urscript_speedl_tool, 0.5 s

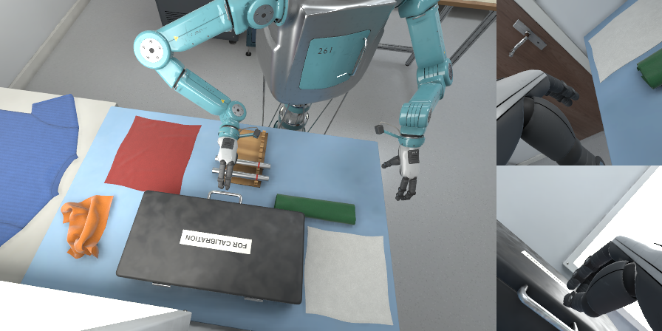R -44 701 304, -10 71 -69, -10 -70 -71, 5, tips 15 37 125, 21 57 125, 4 57 126. L 494 737 337, 2 100 -8, -13 8 99, 96, tips 15 12 123, 21 -106 124, 4 -107 125. Base. Camera 1683, 3 89 46, 100 -3 0

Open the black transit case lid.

speedl(in_tool([0.000, -0.040, 0.005, -0.19, 0.01, 0.00]), a=5) # right
rq_move(215) # right
set_thumb([0.000, -0.006, 0.000]) # right
set_index([0.000, 0.004, 0.000]) # right
set_middle([0.000, 0.005, -0.001]) # right
speedl(in_tool([0.000, 0.000, 0.000, 0.00, 0.00, 0.00]), a=5) # left
rq_move(0) # left
set_thumb([0.000, 0.000, 0.000]) # left
set_index([0.000, 0.000, 0.000]) # left
set_middle([0.000, 0.000, 0.000]) # left
set_base([0.000, 0.000, 0.000])
